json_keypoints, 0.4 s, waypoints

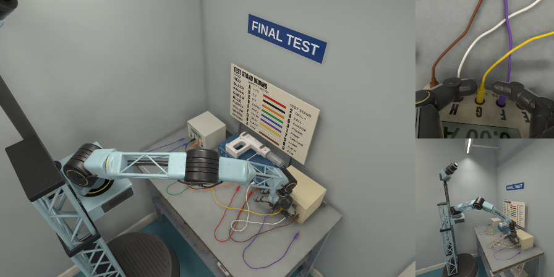R 719 -514 39, 9 1 -100, -12 99 0, 20, tips 0 -23 158, 30 124 157, 0 21 160, -30 124 157. Camera -34 -911 1326, 45 56 -69, 76 -65 -4
{"arm": {"points": [707.7, -515.4, 158.4, 720.9, -534.1, 38.9, 716.2, -494.2, 38.9], "thumb": [0.0, -22.9, 157.8], "index": [30.3, 124.2, 156.8], "middle": [0.0, 20.5, 160.0], "ring": [-30.3, 124.5, 156.8]}}

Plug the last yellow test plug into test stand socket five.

{"arm": {"points": [704.3, -516.4, 168.2, 717.5, -535.2, 48.7, 712.8, -495.1, 48.7], "thumb": [0.0, -22.2, 158.2], "index": [30.3, 124.3, 156.6], "middle": [0.0, 21.1, 160.0], "ring": [-30.3, 124.6, 156.7]}}
